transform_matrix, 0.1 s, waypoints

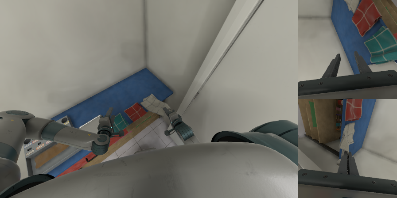R 438 -207 889, 84 11 -53, 49 23 84, 3. L 459 166 955, 85 -6 -53, -53 4 -85, 51. Base. Head -12 58. Camera 119 -14 1608, 52 -11 -85, -21 -98 0
right matrix: -0.217 0.494 0.842 0.438 0.967 0.230 0.114 -0.207 -0.137 0.838 -0.528 0.889; gripper: 0.003
left matrix: -0.071 -0.526 0.848 0.459 -0.998 0.036 -0.061 0.166 0.002 -0.850 -0.527 0.955; gripper: 0.051
base: 0.000 0.000 0.000
head: -0.210 1.014

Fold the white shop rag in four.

right matrix: -0.231 0.567 0.791 0.465 0.960 0.264 0.091 -0.193 -0.157 0.780 -0.606 0.903
left matrix: -0.072 -0.528 0.846 0.460 -0.997 0.038 -0.061 0.167 0.000 -0.848 -0.529 0.955
base: 0.000 0.000 -0.001
head: -0.212 1.011
